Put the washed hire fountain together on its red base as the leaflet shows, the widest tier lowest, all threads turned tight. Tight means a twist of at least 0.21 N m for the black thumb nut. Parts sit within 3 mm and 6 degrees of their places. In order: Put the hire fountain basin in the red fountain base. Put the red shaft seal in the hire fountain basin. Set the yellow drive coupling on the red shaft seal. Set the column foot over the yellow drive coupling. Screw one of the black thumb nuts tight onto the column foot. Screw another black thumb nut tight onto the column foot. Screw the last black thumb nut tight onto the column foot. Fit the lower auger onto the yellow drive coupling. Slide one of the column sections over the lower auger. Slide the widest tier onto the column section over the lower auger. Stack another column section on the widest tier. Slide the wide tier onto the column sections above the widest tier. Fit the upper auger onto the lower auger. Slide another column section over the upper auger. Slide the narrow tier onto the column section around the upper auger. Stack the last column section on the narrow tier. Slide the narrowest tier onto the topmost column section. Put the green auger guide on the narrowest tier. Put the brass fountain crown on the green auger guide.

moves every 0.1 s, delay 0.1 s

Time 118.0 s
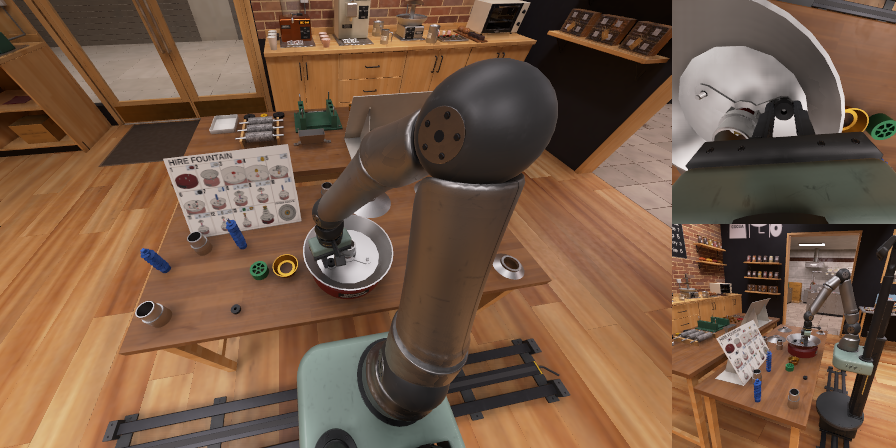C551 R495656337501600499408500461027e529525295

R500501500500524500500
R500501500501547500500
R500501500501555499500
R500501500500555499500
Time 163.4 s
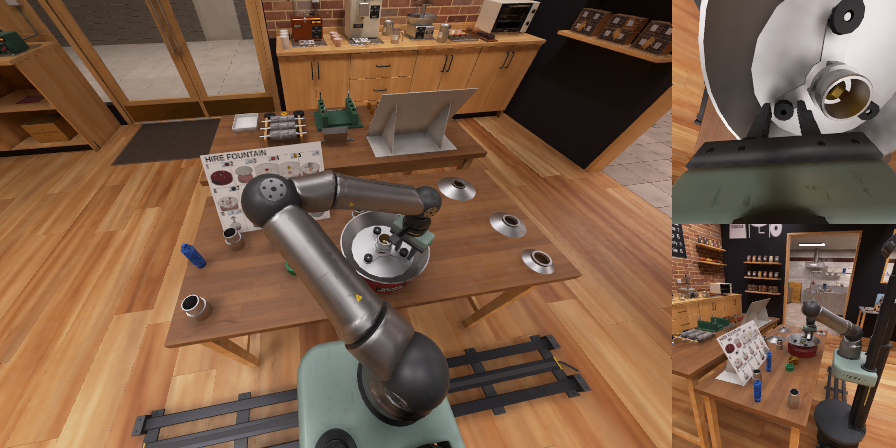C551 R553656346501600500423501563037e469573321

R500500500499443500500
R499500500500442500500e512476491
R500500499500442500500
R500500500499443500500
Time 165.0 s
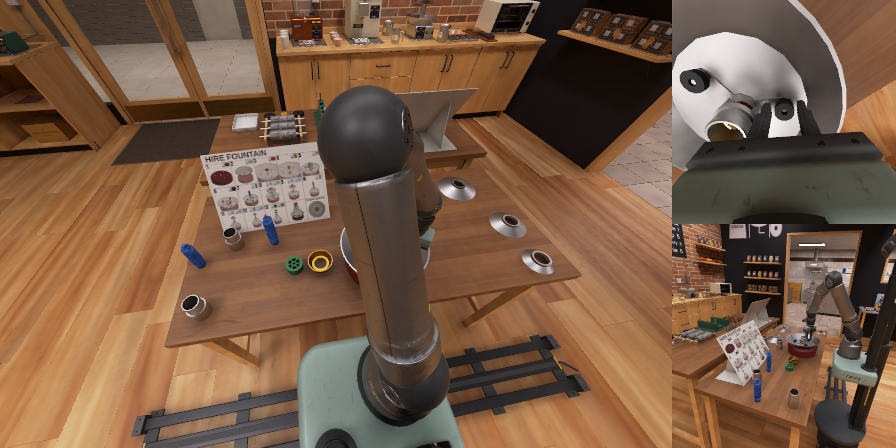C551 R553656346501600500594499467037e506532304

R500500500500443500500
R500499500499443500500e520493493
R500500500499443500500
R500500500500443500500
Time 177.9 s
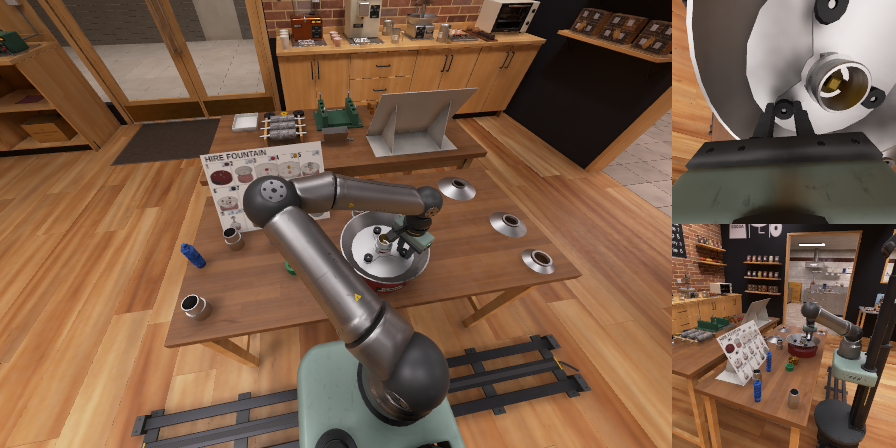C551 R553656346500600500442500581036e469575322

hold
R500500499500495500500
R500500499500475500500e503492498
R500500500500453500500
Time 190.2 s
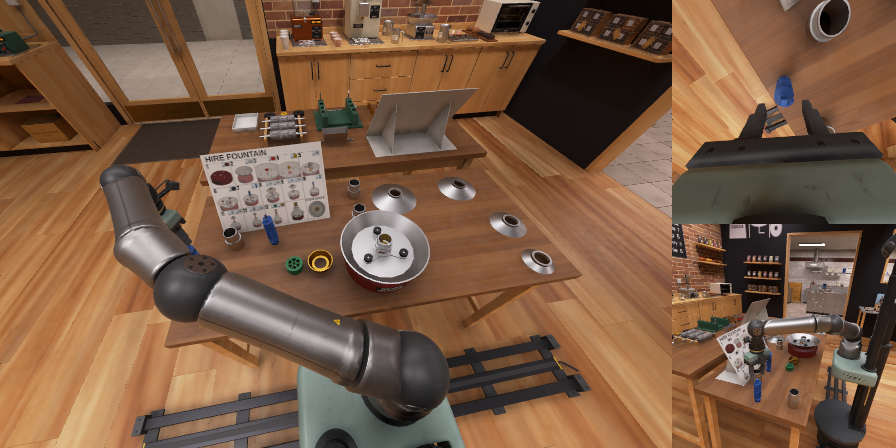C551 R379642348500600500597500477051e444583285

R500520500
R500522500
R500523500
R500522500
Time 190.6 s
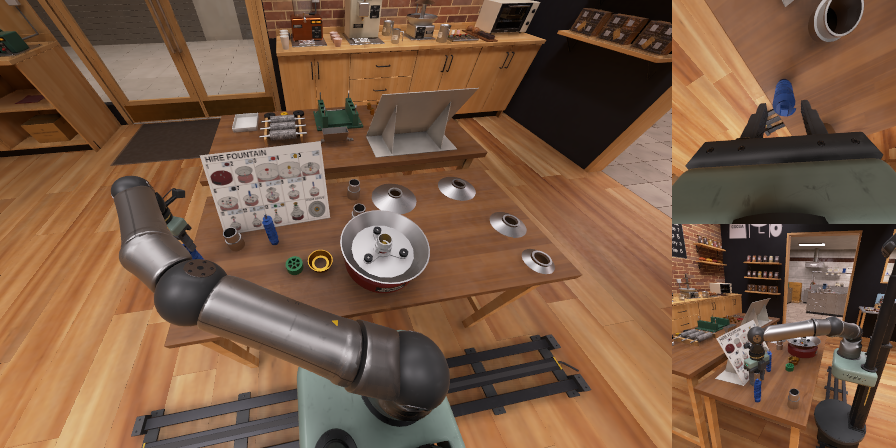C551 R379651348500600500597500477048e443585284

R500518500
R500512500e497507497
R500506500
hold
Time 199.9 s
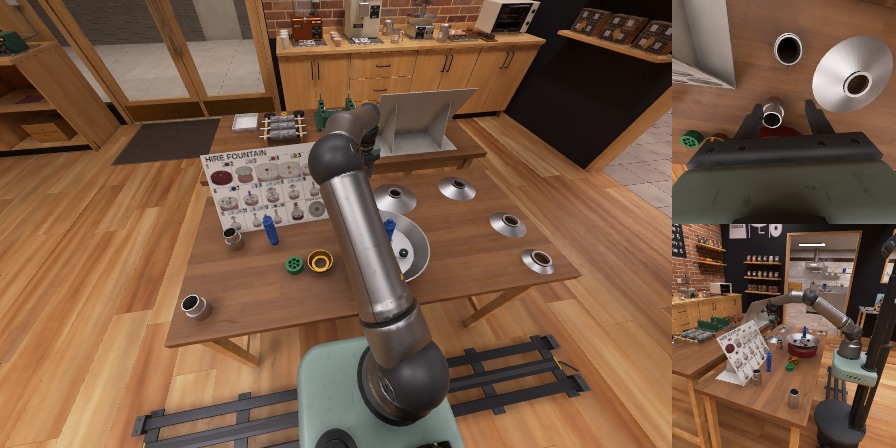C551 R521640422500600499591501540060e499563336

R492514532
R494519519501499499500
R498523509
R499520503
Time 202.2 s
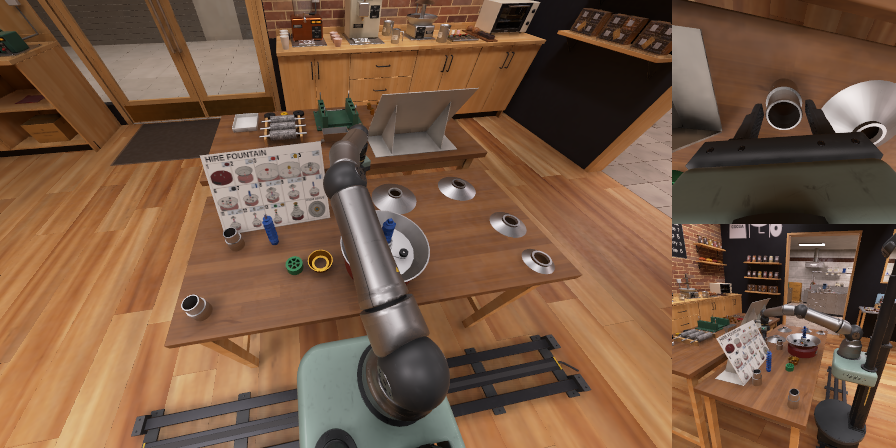C551 R518664436500600500591500541060e504586349

R500500500500500500460
R500500500500500500490
R500500500500500500490
R500500500500500500490
hold
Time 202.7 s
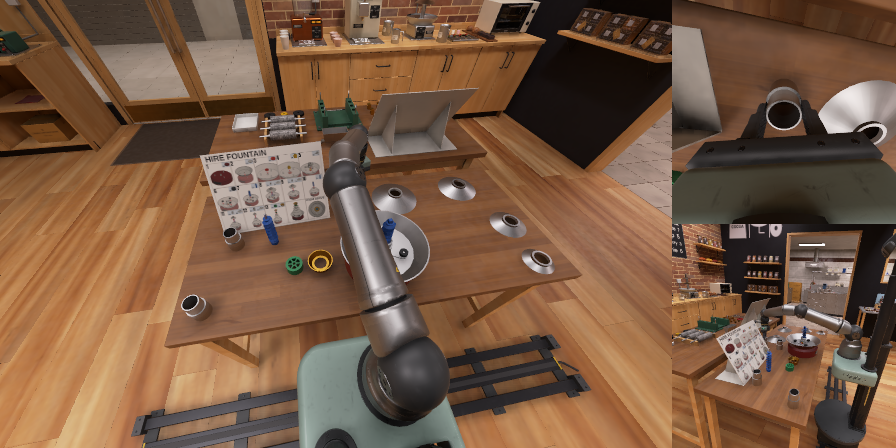C551 R518664436500600500591500541048e503585349

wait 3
R500491500
R500481500
R500466500e501488496
R501456498e501483494
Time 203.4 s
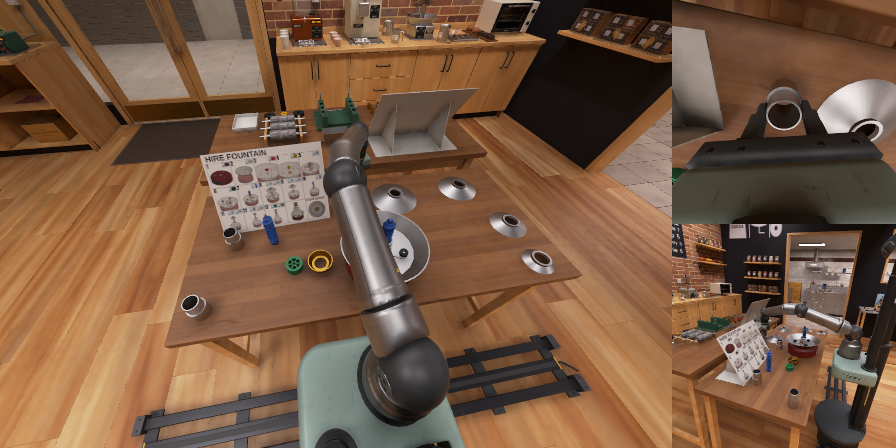C551 R518660436500600500591500541048e504583348

R502453488e497472487
R506457477e492462479
R507463465e487456471
R509470457e486455466
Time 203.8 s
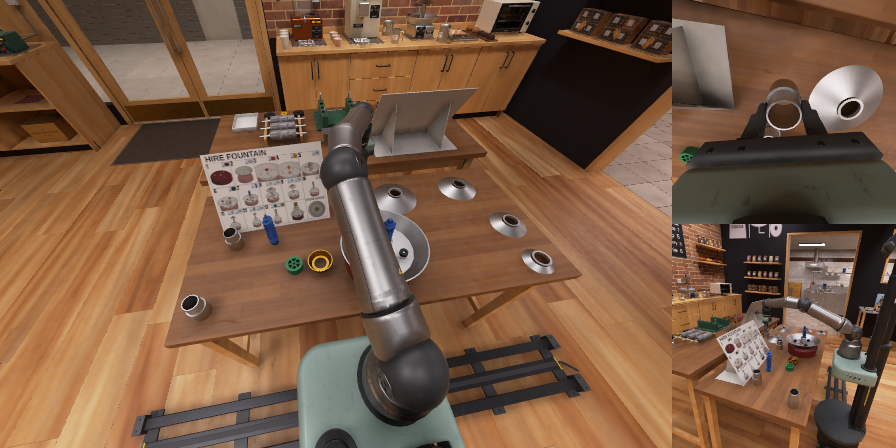C551 R519641431500600500591500541048e502572342

R511475453e489457463
R511475453e493460462
R511475453e497463461
R511475453e500465460
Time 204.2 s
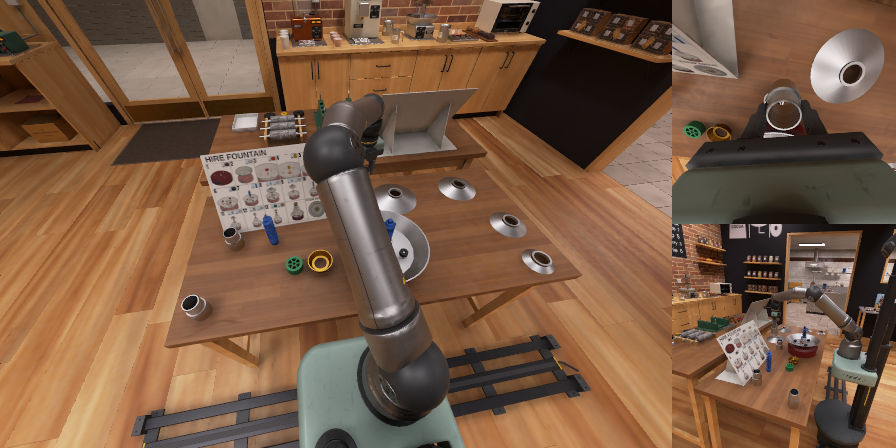C551 R524629411500600501591500541048e497552326

R511475453e503466459
R510475453e507468458
R510475454e512470456
R511474454e517471454
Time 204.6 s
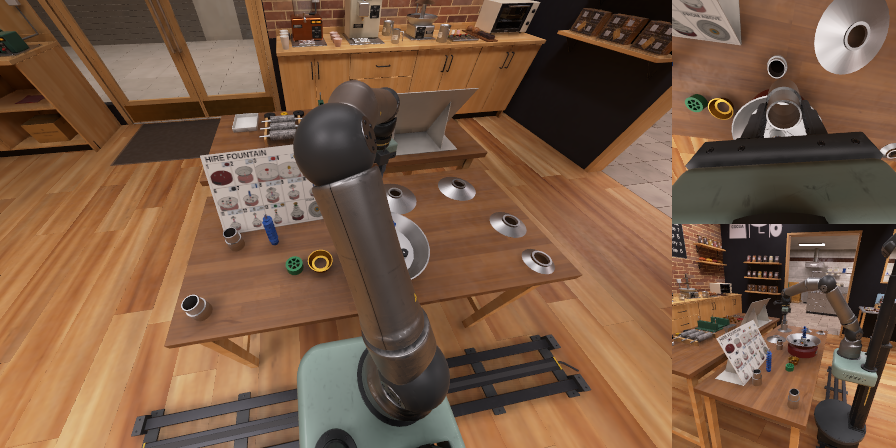C551 R528618391500600501591500541048e499537308

R511473453e522472451
R510475455e530475450
R508480463e532481458
R507484472
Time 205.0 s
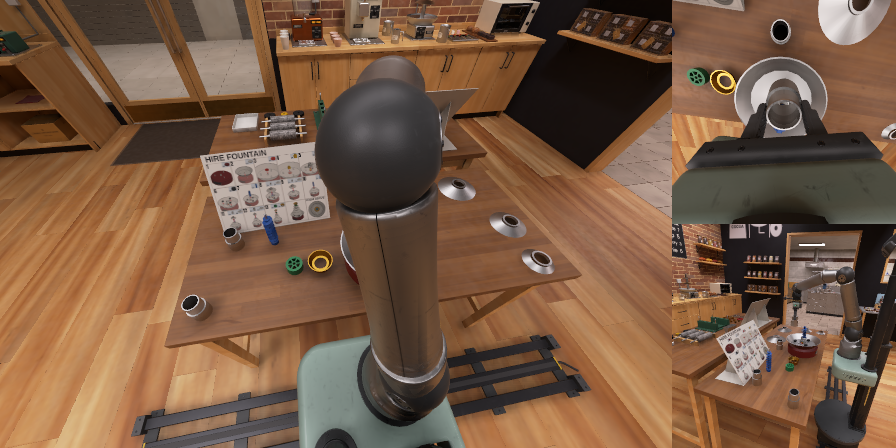C551 R533607371500600501591500541048e509525286

R505486477
R505488478
R505491481e583499477
R505492484e562504484
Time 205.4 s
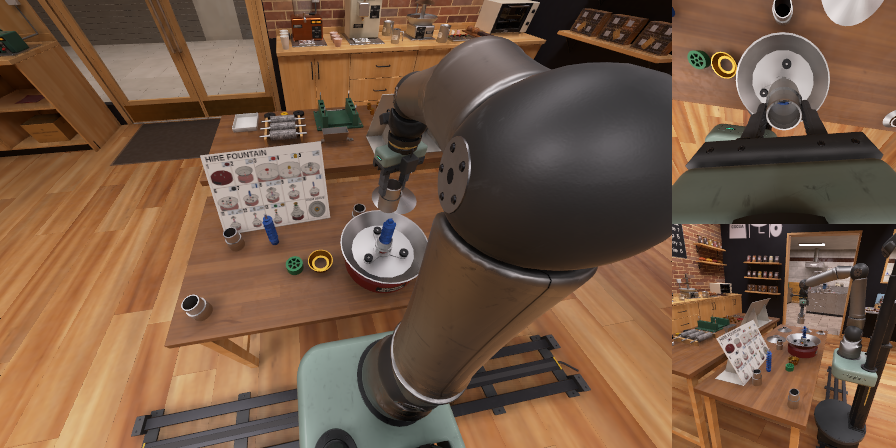C551 R535601359501600500591499541048e532520272

R503492485e539505486
R503500487e521504490
R502508492e509502494
R500512496
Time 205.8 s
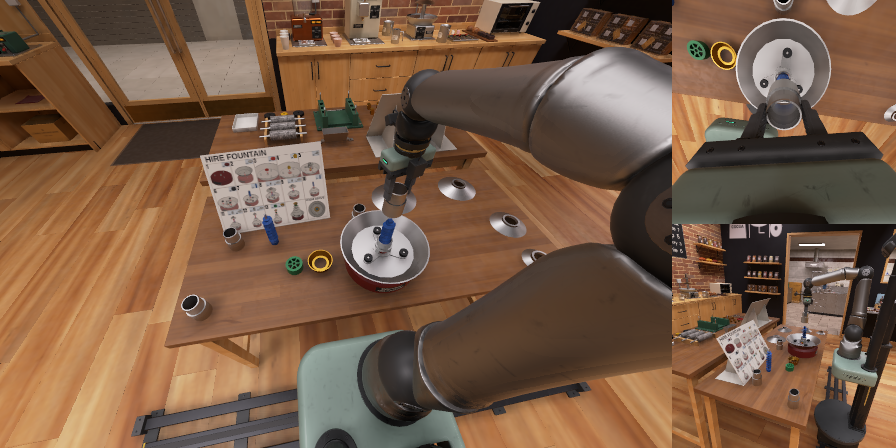C551 R537599353500600500591500541048e552521266

R500511499
R500506500
hold
R500500500
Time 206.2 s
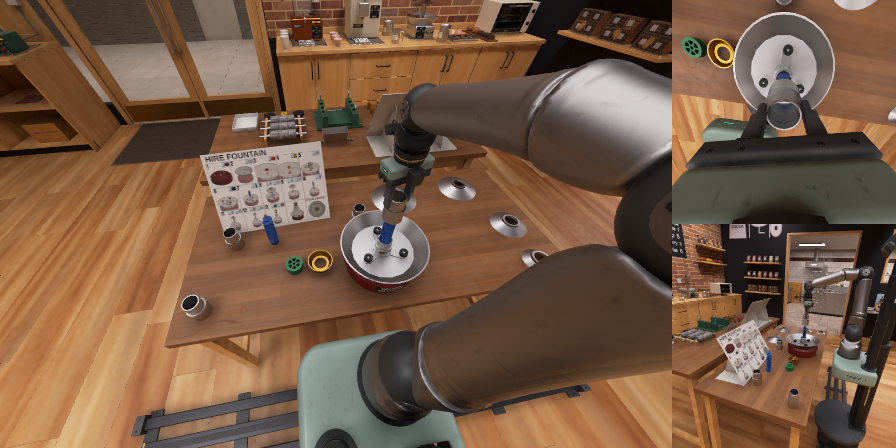C551 R537604352500600500591500541048e552521266

hold
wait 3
R500504501
R500511501
R500519501
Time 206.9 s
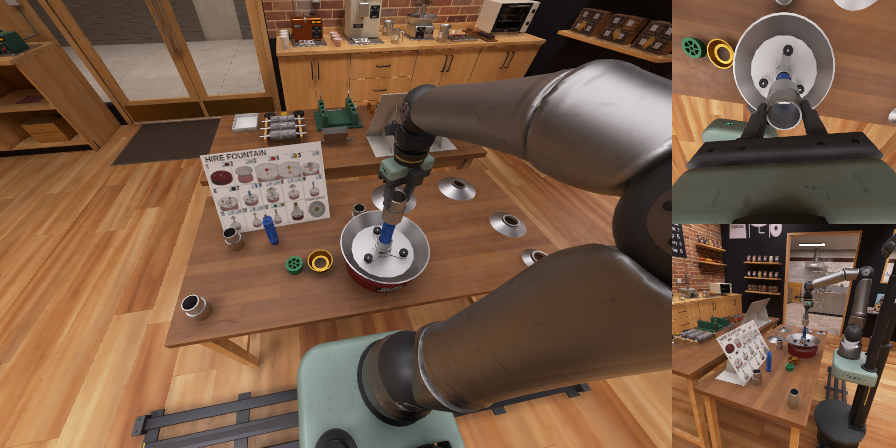C551 R537605352500600500591500541048e551521266

R500525500
R499528500e480497510
R500529500e475498512
R500526500e490500512
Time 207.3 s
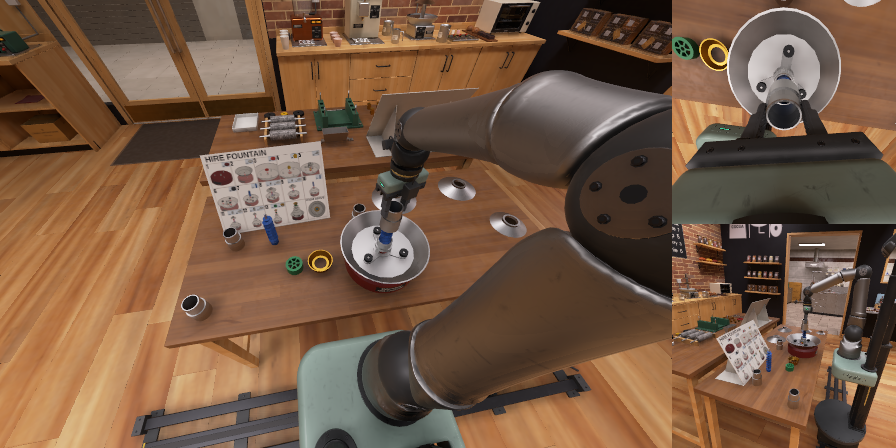C551 R537615352500600500591500541048e544520269

R500523501e514503512
R501522501e524504512
R500519500e520505511
R499515500e514504509
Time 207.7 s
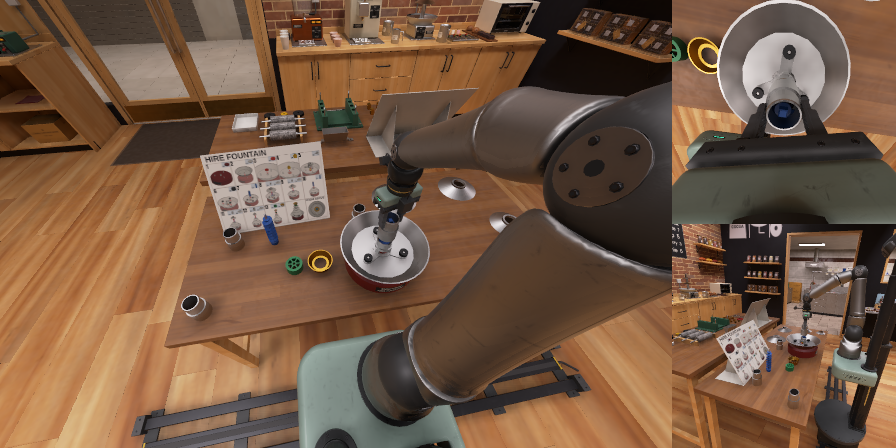C551 R537626352500600500591500541048e546521275

R500512500
R500511500
R500510500
R500510500
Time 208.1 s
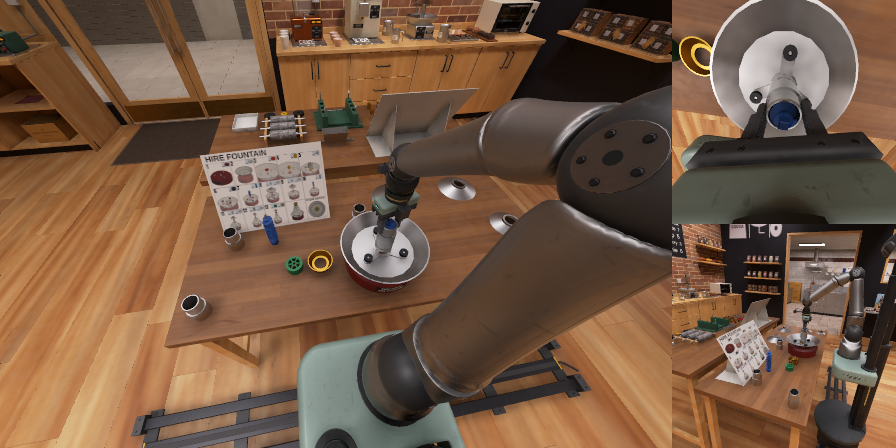C551 R537632352500600500591500541048e552523279

R500509500
R500507500
hold
hold
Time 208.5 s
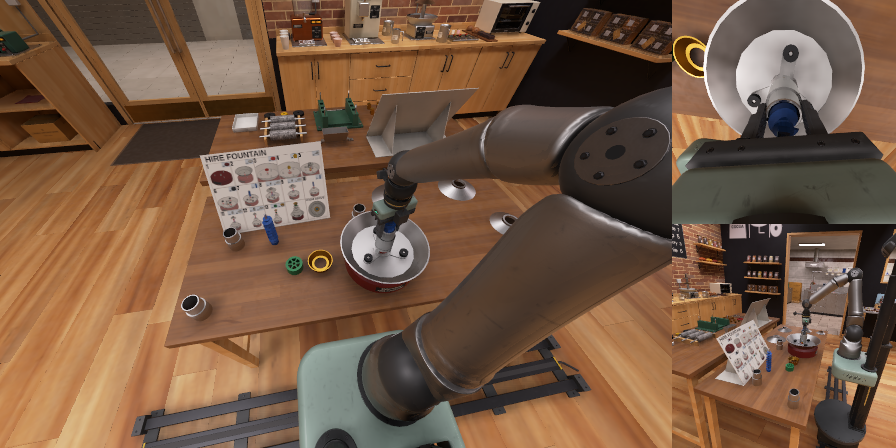C551 R537636352500600500591500541048e555524281

R500501500500500500515
hold
hold
hold
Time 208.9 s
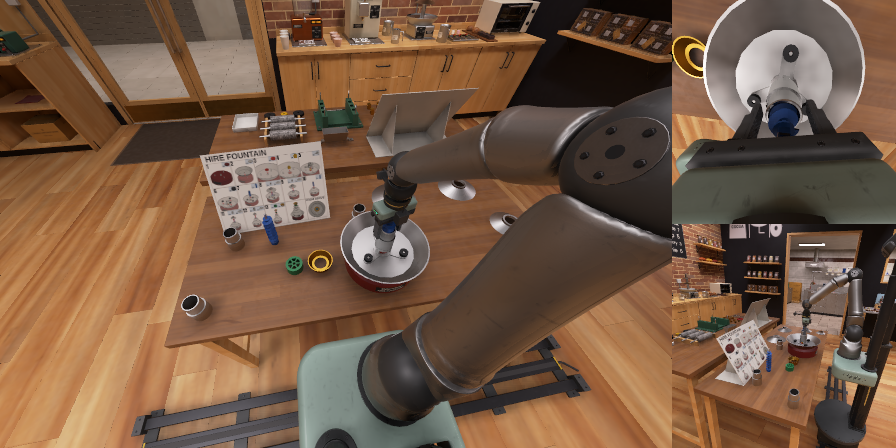C551 R537636352500600500591500541063e555524281

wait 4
R501499501
hold
hold
hold
R500492500
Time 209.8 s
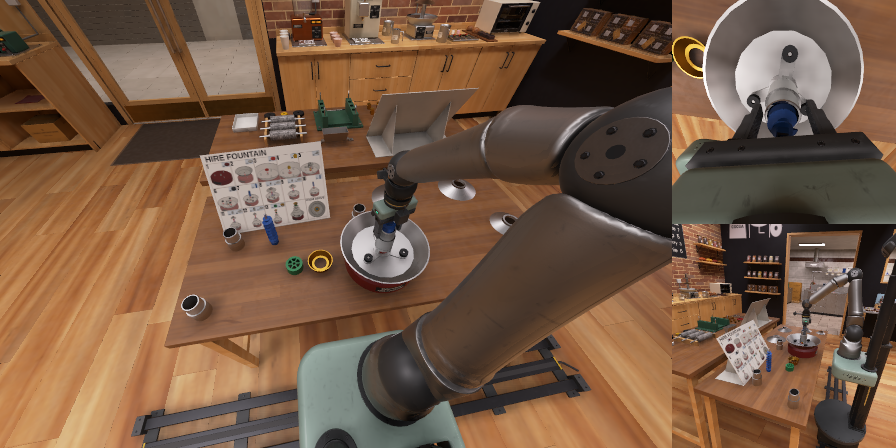C551 R537636352500600500591500541063e555524281

R500483500
R500474499
R500469500e470491481
R499472500e468493485
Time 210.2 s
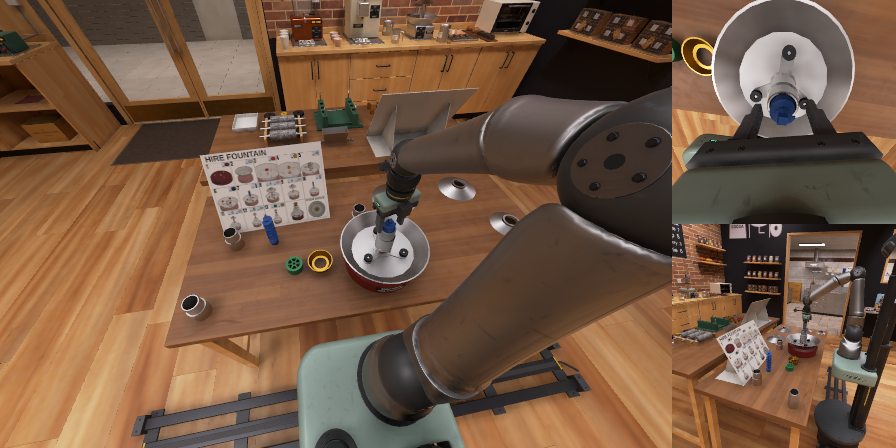C551 R537628352500600500591499541063e550522277

R499478501
R499482502e484498493
R496489505e503500500
R494497508
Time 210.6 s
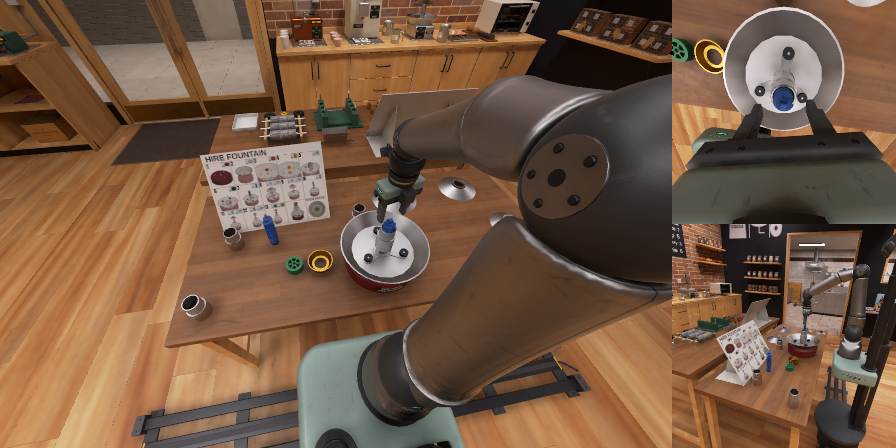C551 R537618353501600500591499541063e539520272

R492502511500500501503
R488507517e537510523
R484514524500500500500e542515536
R480519530
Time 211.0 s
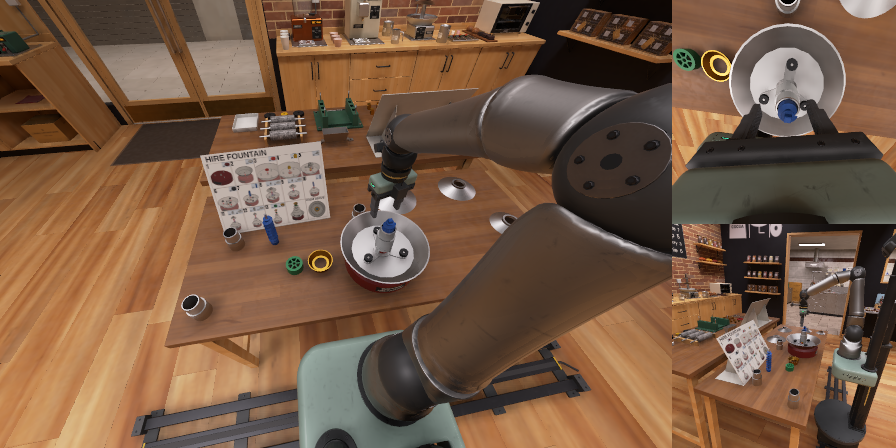C551 R532620360500600500591500541066e549522278

R476522534
R474523536500500500504
R473524538
R473523537
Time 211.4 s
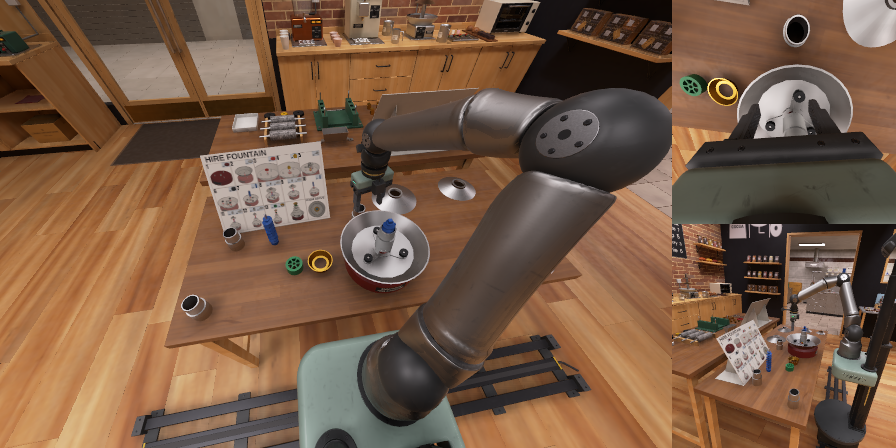C551 R522630374500600499591500541070e560531299

R473523537
R474523537501500500503
R474522537e494534542
R476520533e497535538
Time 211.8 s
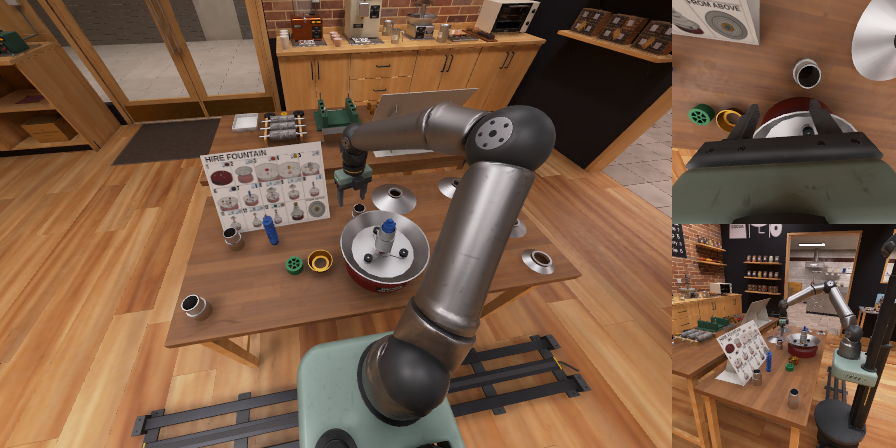C551 R510640391501600499591500541073e558544321

R481517528e498532531
R485513522e499527524
R490509515
R494505508
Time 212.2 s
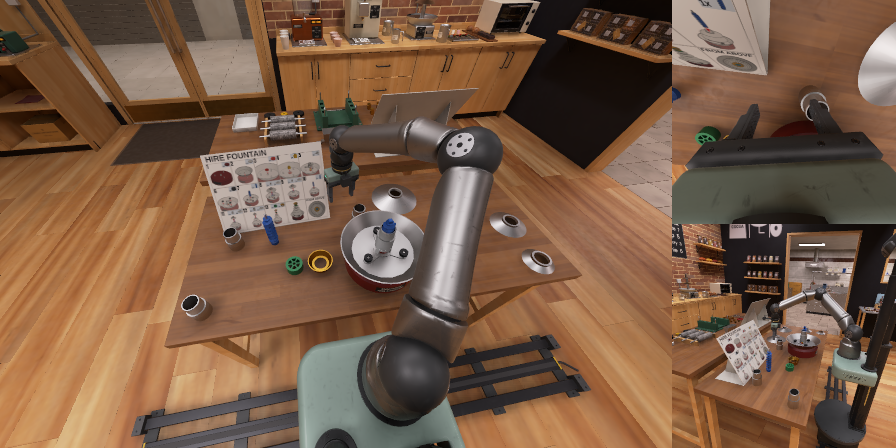C551 R503648402500600499591500541073e557558335

R497501503
R500500501
hold
hold
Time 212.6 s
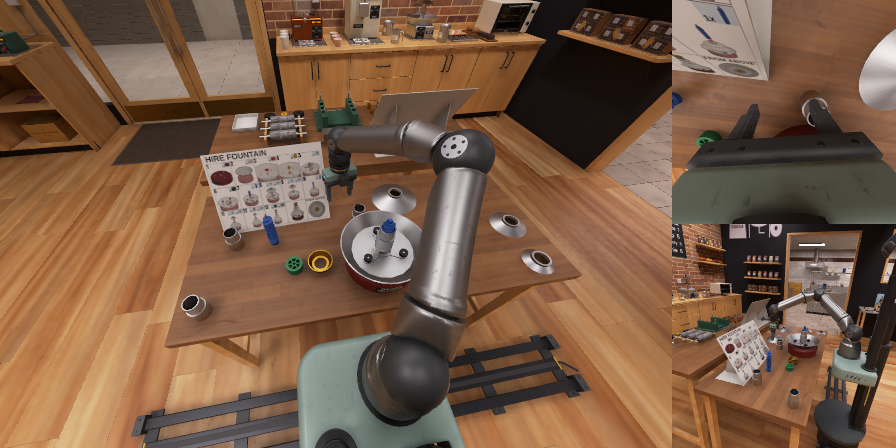C551 R501648403500600500591500541073e556561337

B500497500
B500490500
B500479500
B500467500
B500457500
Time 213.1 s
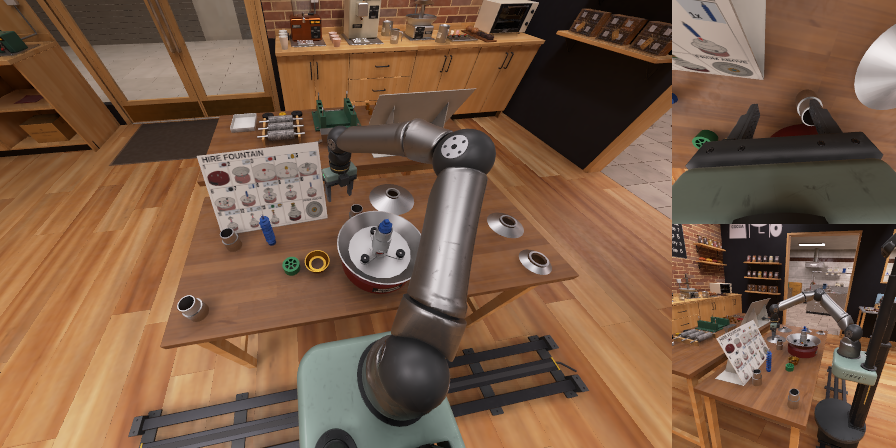C551 R502648403500600500591500541073e556560337

B500449501
B500442501
B500437500
B500435500
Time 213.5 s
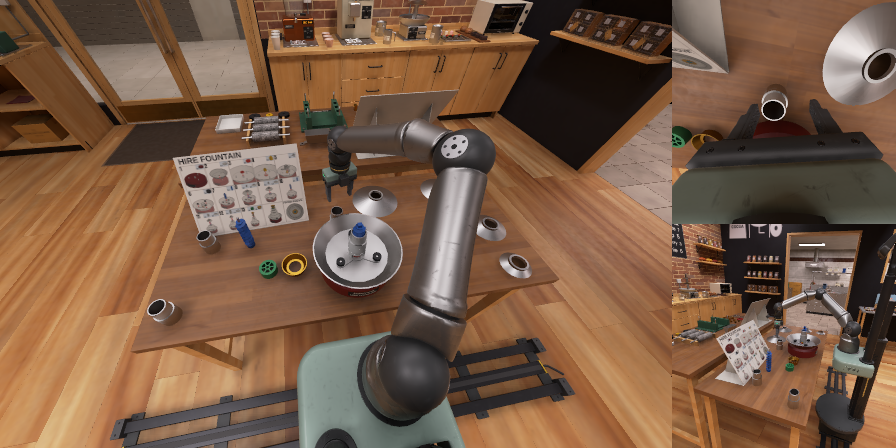C551 R502648403500600500591500541073e556560337

B500436501
B500438501
B500442500
B500448500
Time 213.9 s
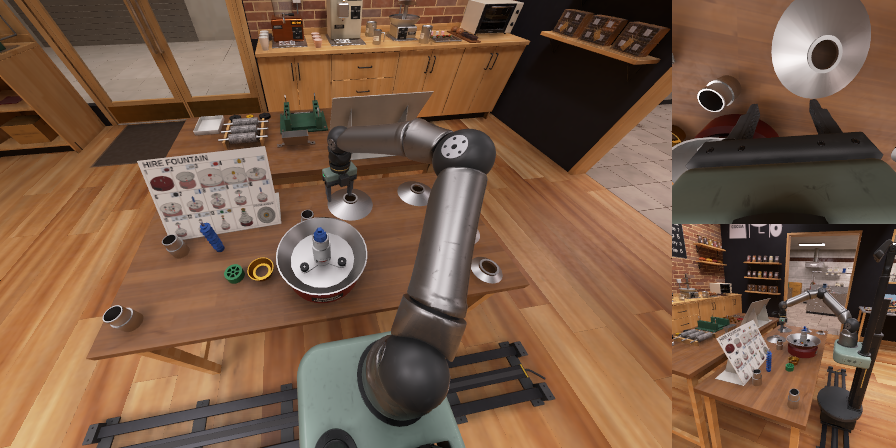C551 R501648403500600500591500541073e556561337

B500457500
B500466500
B500477500
B500489501
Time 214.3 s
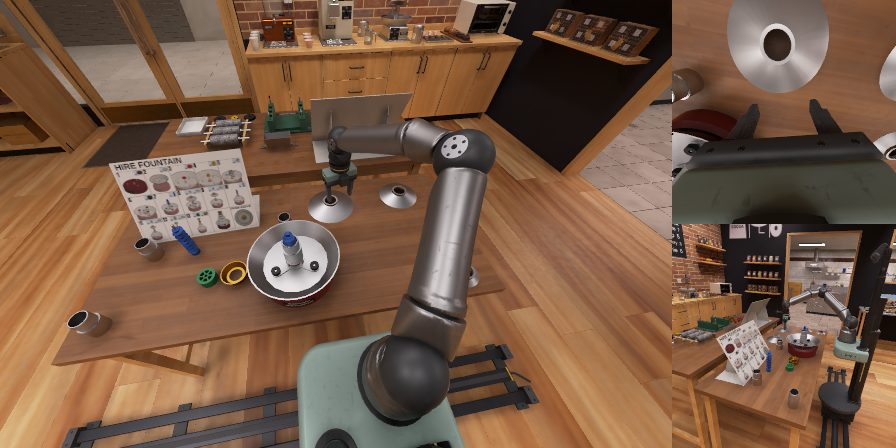C551 R501648403500600500591500541073e556561337

hold
hold
hold
hold
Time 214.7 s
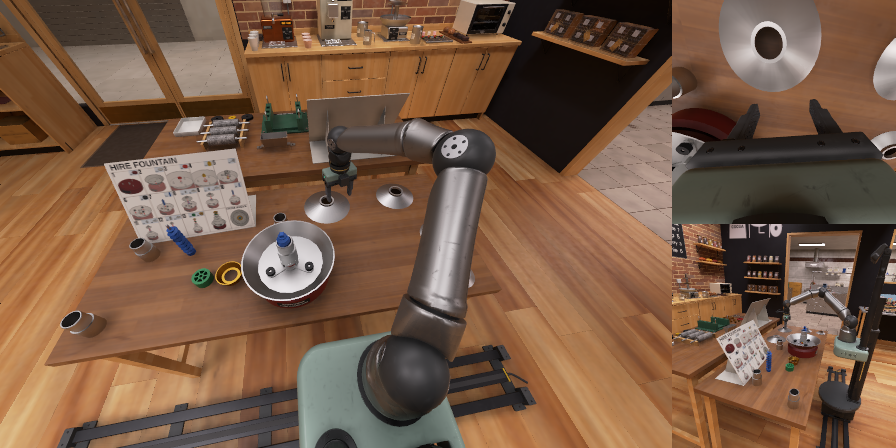C551 R501648403500600500591500541073e556560337

R499500501500500500503
R495503506
R490506514e493515512
R482509523e486525520
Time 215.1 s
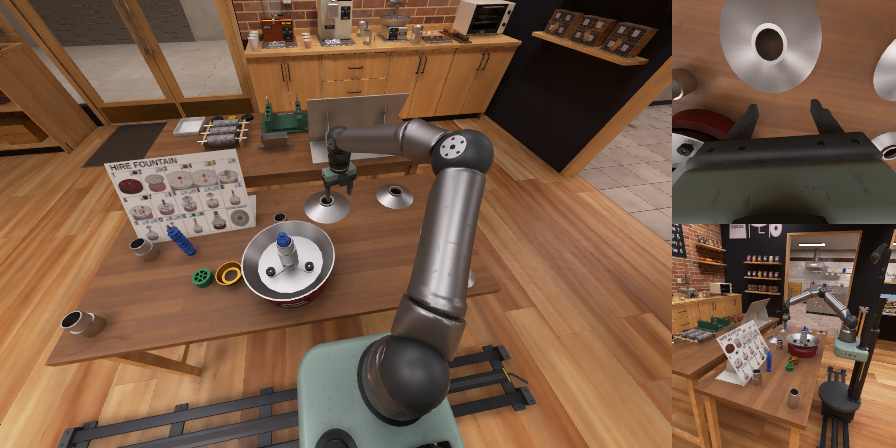C551 R501649404500600500591500541076e555561338

R477512530e482535525
R477514530e478535524
R481515525500501500503
R488519515
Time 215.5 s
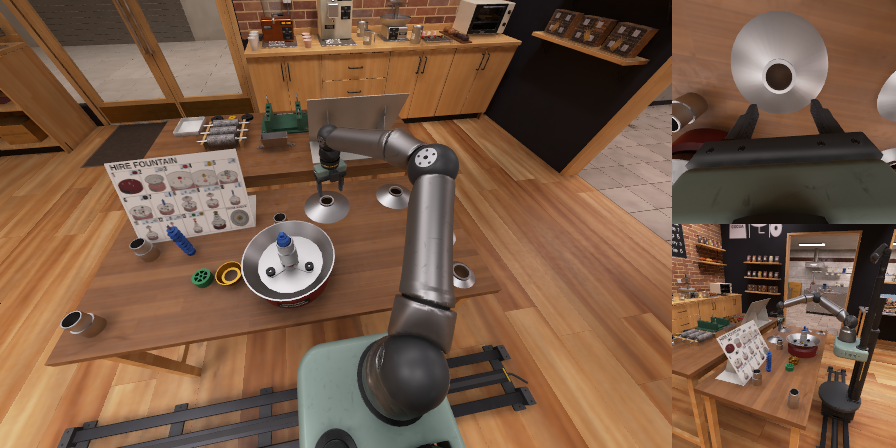C551 R492654416500600499591500541076e548575348

R495524507501500500500
R499521502
R499515500
R500508500
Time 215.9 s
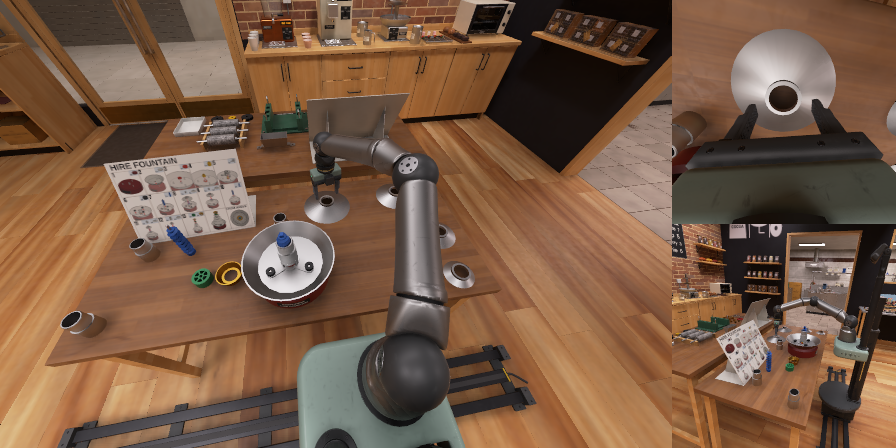C551 R489663420500600500591500541079e543582351

hold
R500500500
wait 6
R499500500
hold
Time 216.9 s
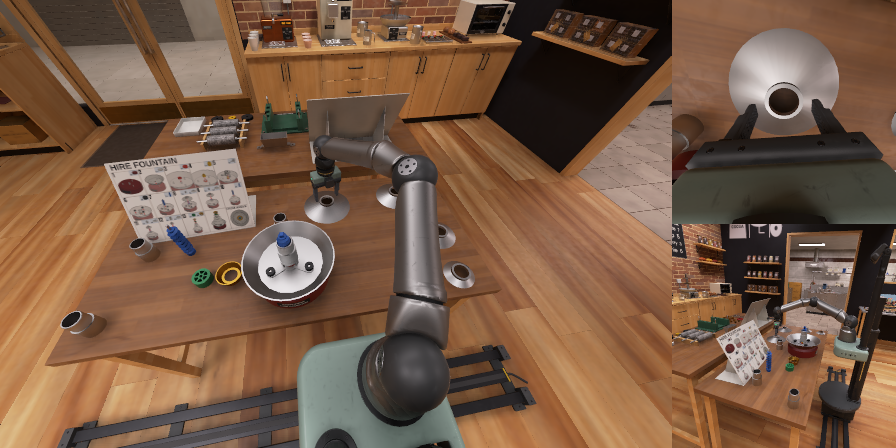C551 R489665420500600500591500541079e543583352

hold
hold
R500507500500500500497
R500513500
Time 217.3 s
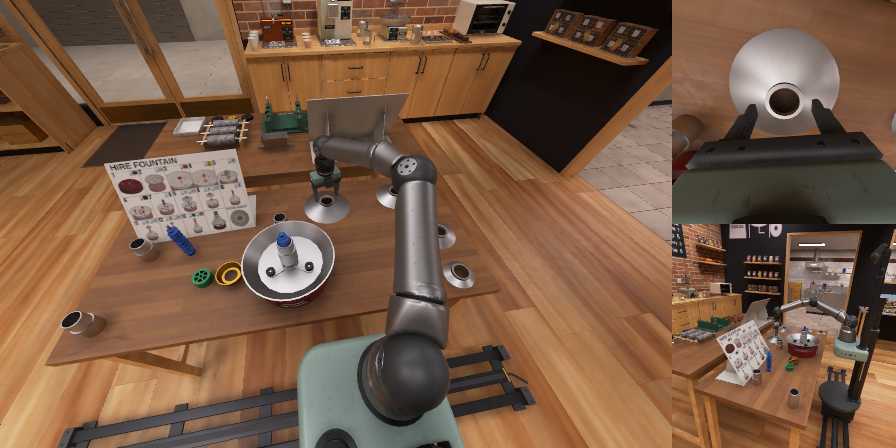C551 R488665420500600500591500541077e543583352

R499514499
R499511499
R500506500
hold
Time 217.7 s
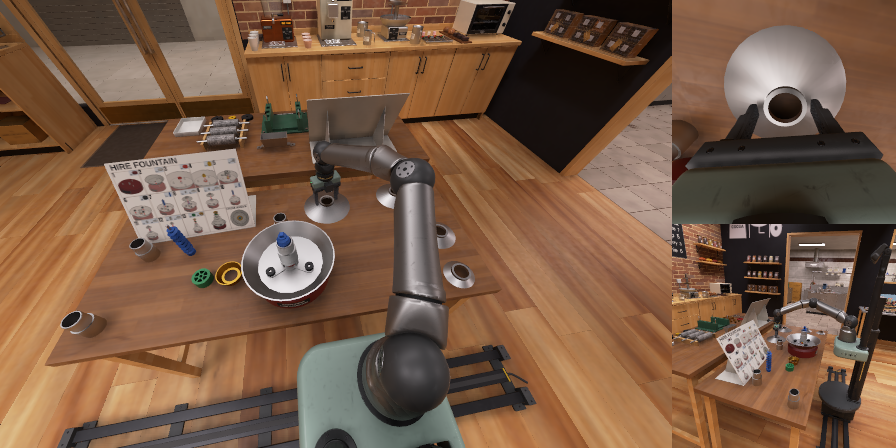C551 R488670420500600500591500541076e543586353

R500500500
R500500500500500500460
R500500500500500500460
R500500500500500500460
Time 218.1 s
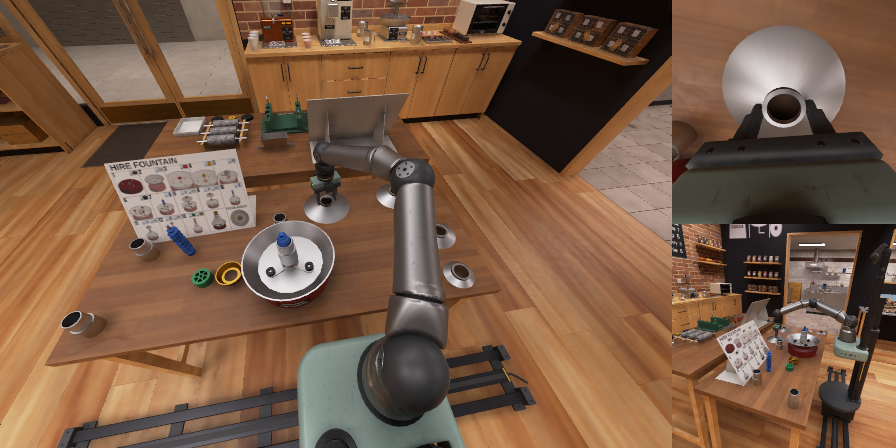C551 R488671420500600500591500541061e543586353

R500500500500500500490
R500500500500500500490
R500500500500500500490
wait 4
R500491500
R499481499
R498470495
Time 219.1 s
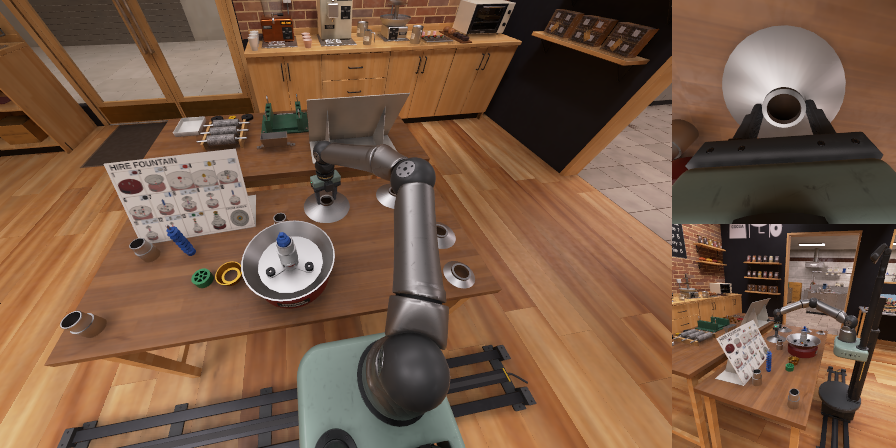C551 R488668420500600500591500541062e543585352

R496464489
R494459480
R491457472
R490457469
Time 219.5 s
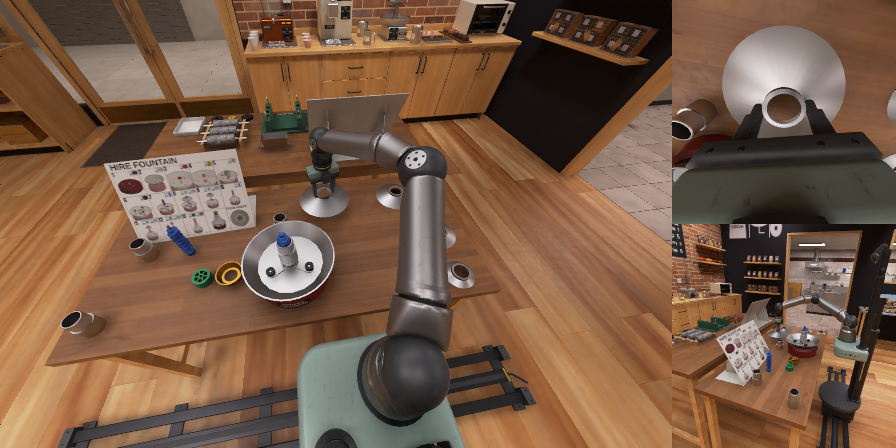C551 R486652413500600500591500541062e545576349

R489457469
R490457469
R490457469
R490457469
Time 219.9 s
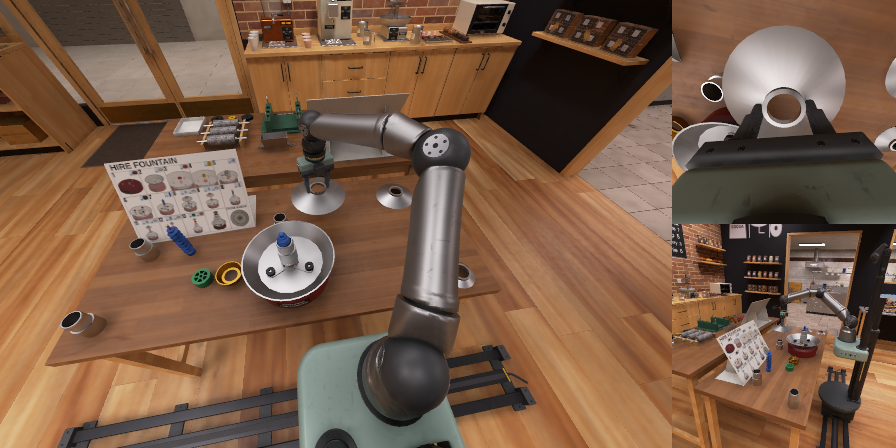C551 R482634400500600501591500541062e547562340

R489458468e498472477
R488461465e498472476
R487464462e498474475
R487469459
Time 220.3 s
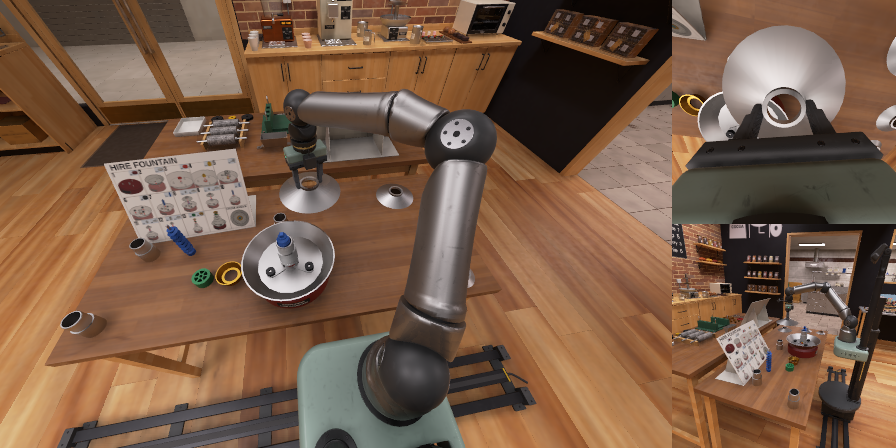C551 R476616385500600501591500541062e547549330

R485475456
R484482453
R484487452
R484491451
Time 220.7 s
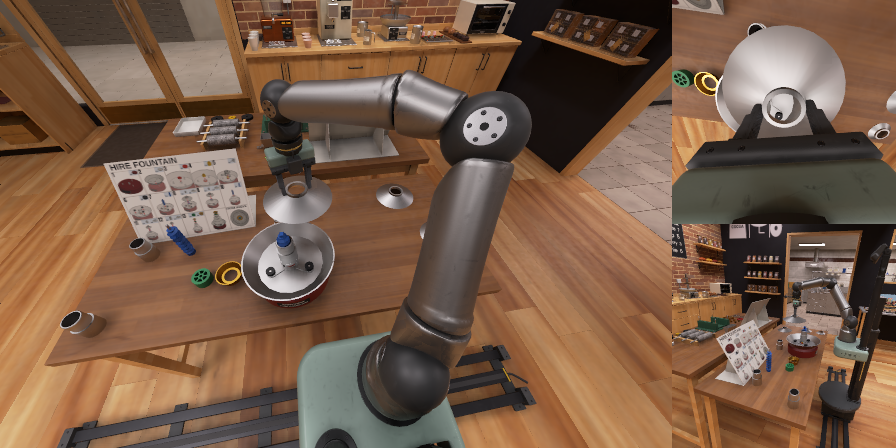C551 R470607365500600501591500541062e546539319

R484495452
R486496458
R489498466
R492504477
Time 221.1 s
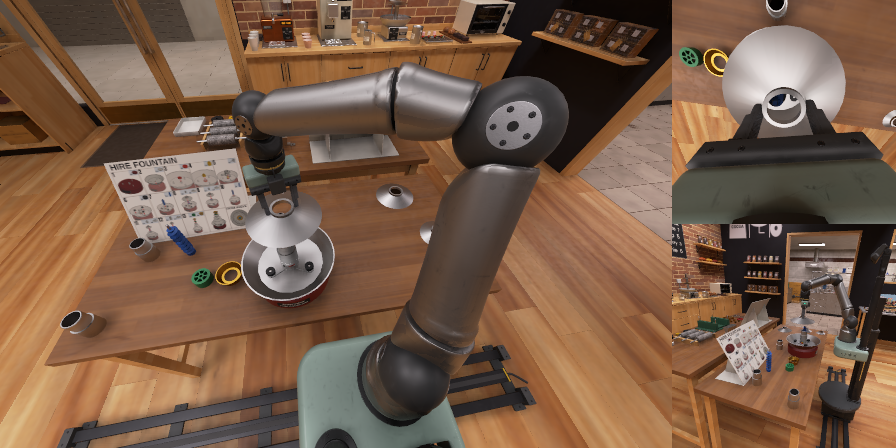C551 R464604345500600501591499541062e545532308

R495511487
R498513495
R500512499
R500507500
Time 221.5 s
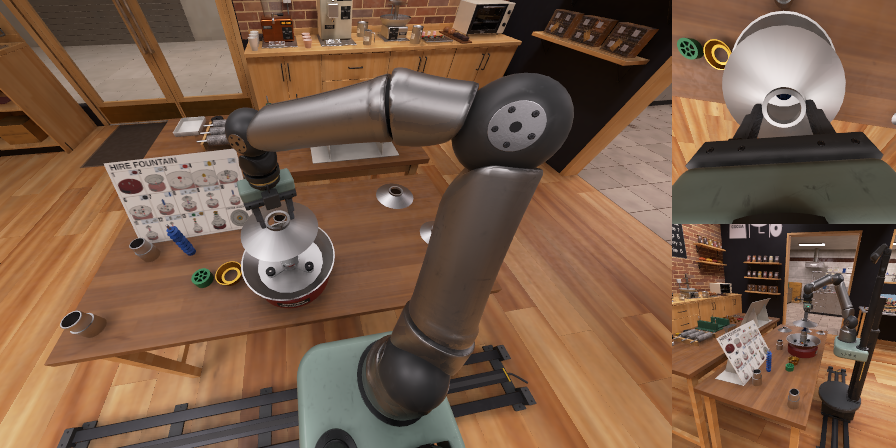C551 R462609340500600500591500541062e543531306

hold
hold
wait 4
R501504500
R501511500
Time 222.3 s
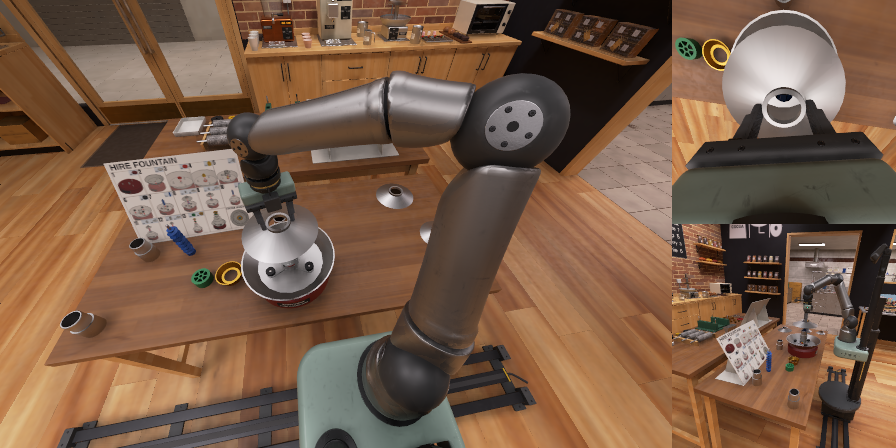C551 R462611340500600500591500541062e543531307

R500519500
R500524500
R500527500
R500526500
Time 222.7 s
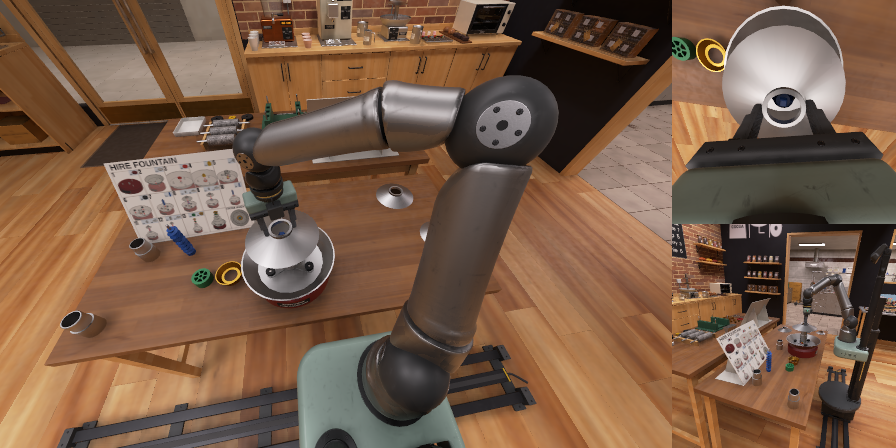C551 R462619340500600500591500541062e542532309

R500521500
R500515500
R500512500
R500511500
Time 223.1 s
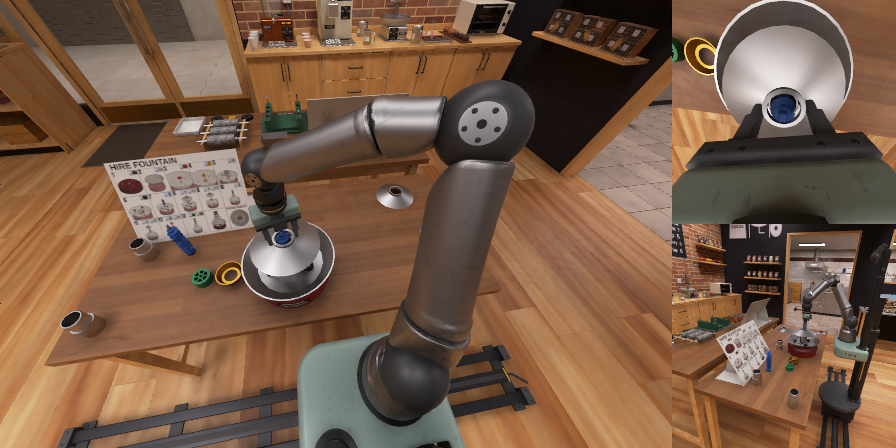C551 R462628340500600500591500541062e541534313

R501510500
R500510499
R500510500
R500510500
